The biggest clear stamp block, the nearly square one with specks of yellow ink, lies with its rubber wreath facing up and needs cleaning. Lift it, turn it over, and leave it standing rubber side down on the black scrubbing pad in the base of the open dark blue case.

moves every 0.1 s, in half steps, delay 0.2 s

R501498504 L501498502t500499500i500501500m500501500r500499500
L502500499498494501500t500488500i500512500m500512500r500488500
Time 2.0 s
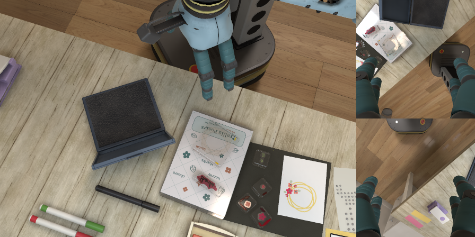C570 R450620395500600500544500410112t519434631i519566631m481566631r481434631e433575470 L508626322500600500456500590112t519566631i519434631m481434631r481566631e579598332

L505502494494484500500
L507504490490476501500t500489500i500511500m500511500r500489500
L511504486488470501500t500497500i500505501m500505501r500495501
R501500502 L512506484486466502500t500488501i500520501m500520501r500480501
L511506482486460502500t500496501i500506501m500506501r500494501
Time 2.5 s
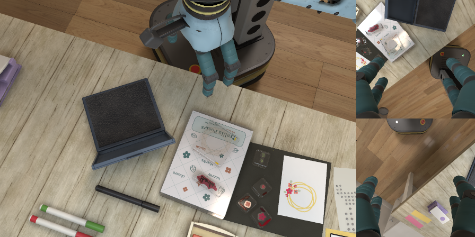C570 R450620395500600500544500410112t519434631i519566631m481566631r481434631e433575470 L509626320500600496447503585091t519553631i519446631m481446631r481554632e579599332

L513508480484456501500t500489500i500516500m500516500r500484500
L513510480484454501500t500505499i500492498m500492498r500508498
L515510479482452501500
L515510479482452501500
L515512479482452501500
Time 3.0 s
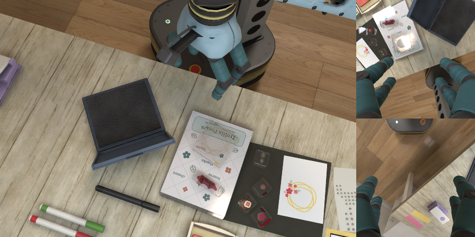C570 R449620395500600500544500410112t519434631i519566631m481566631r481434631e434575470 L511628315502599486424511565080t519549632i519453632m481453632r481547632e581600333

L515512479482452501500i500498500m500498500r500502500
L515514479482452501500e501512502
L515514481482452501500e498514501
L515516481482452503500
L515516481482452501500
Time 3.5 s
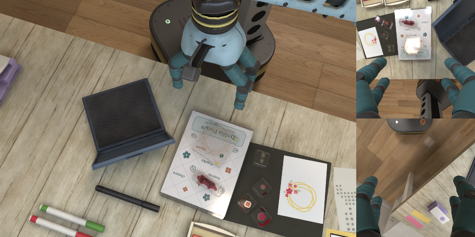C570 R450620395500600500544500410112t519434631i519566631m481566631r481434631e433575470 L514631310508597475407516534088t519552631i519448631m481448631r481552631e582602334

L515518481480452502500
L515518481480452502500
L516520483482452501500
L516520483482452501500
L516522483482452501500
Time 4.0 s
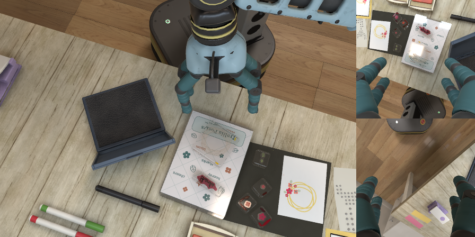C570 R449620395500600500544500410112t519434631i519566631m481566631r481434631e434575470 L517635306516593467401517499088t519552631i519448631m481448631r481552631e582603334

L514524483482452501500
L514526485482452501500
L514528485482452501500
L514532485482452501500
L514534485482452503500
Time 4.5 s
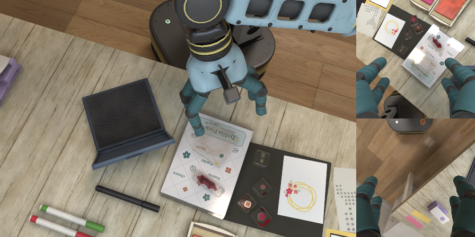C570 R450620395500600500544500410112t519434631i519566631m481566631r481434631e434575470 L520640302528589464408514465088t519552631i519448631m481448631r481552631e580602333

L514538485482452503500
L514540485482452503500e481498491
L513544486482452501500e480498489
L513548486482454501500
L511546488484458501500
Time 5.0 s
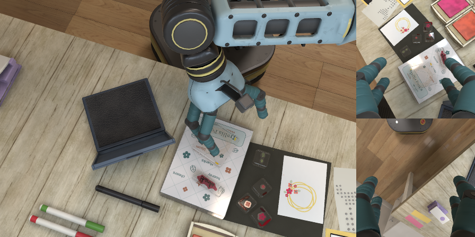C570 R450620395500600500544500410112t519434631i519566631m481566631r481434631e434575470 L523648299539585464425507435088t519552631i519448631m481448631r481552631e577601331

L510542491486466502500
L505530496490476503500
L504516499
hold
hold
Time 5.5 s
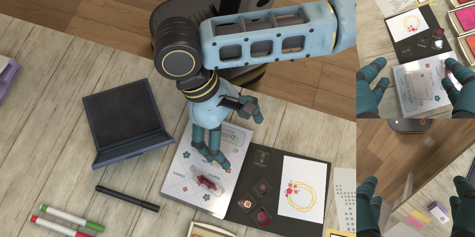C570 R449620395500600500544500410112t519434631i519566631m481566631r481434631e434575470 L525656296546582467441500419088t519552631i519448631m481448631r481552631e574599329

hold
hold
hold
L501498504
L502496506
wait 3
L502502499
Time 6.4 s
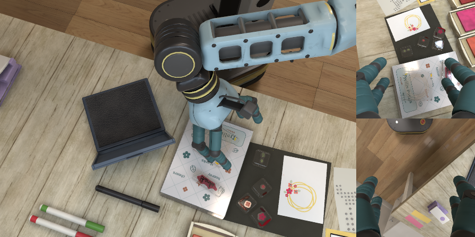C570 R450620395500600500544500410112t519434631i519566631m481566631r481434631e434575470 L525656297546582467442500419088t519552631i519448631m481448631r481552631e574599329

L505524494
L507548490i500501500m500501500r500499500
L509568487t500496501i500507501m500507501r500493501
L509576487500502500500t500500499i500501500m500501500r500499500
L506568492t500496501i500506501m500506501r500494501
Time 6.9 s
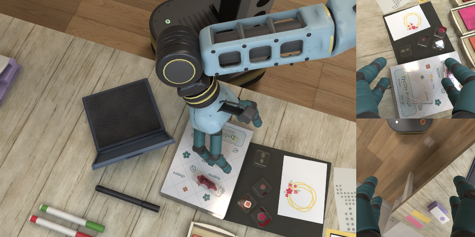C570 R450620395500600500544500410112t519434631i519566631m481566631r481434631e434575470 L526662295546582467442500419086t519552631i519449631m481449631r481551631e573598329

L506554498t500501499i500498499m500498499r500502499
L502534501
hold
hold
Lt500494500i500505500m500505500r500495500
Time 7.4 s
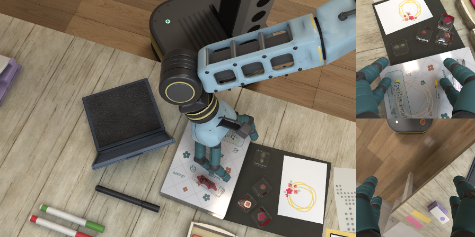C570 R449620395500600500544500410112t519434631i519566631m481566631r481434631e434575470 L527673294546582466441500419084t519551631i519450631m481450631r481550631e570596327

Li500506500m500506500r500494500
Lt500494500
Lt500495500i500506500m500506500r500494500
Li500505500m500506500r500495500
Lt500490500i500514500m500515500r500486500
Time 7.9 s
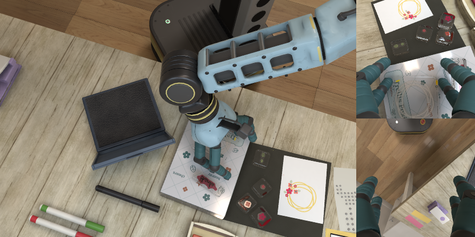C570 R450620395500600500544500410112t519434631i519566631m481566631r481434631e434575470 L527673294546582467441500419073t519544631i519455631m481454631r481545631e570596327

Lt500486499i500521498m500523498r500478498
Lt500501500i500499500m500503500r500499500
hold
Lm500502501r500499500
Lm500503500
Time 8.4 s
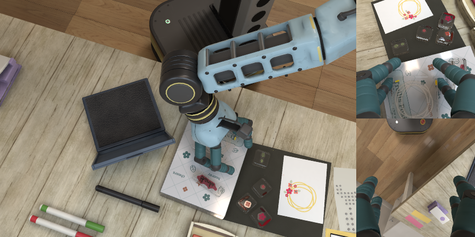C570 R450620395500600500544500410112t519434631i519566631m481566631r481434631e434575470 L527673294546582467441500419057t519538631i519465631m481457631r481543631e570596327

hold
Lm500504500r500496500
L501486504
L497466505
L493438506m500505500r500495500
L490416507m500505500
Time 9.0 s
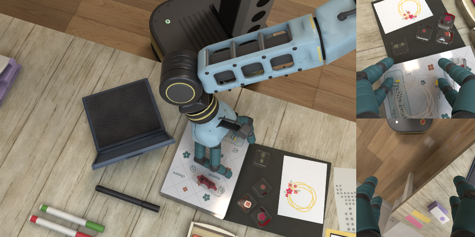C570 R449620395500600500544500410112t519434631i519566631m481566631r481434631e434575470 L527672294546582467441500419067t519542631i519459631m481457631r481544631e571597328

L487396506498504499500m500505500
L483380499496510499500m500505501r500494501
L479368492494518500500m500506501
L473360487492526500500
L467364489490536501500r500493500e499486496
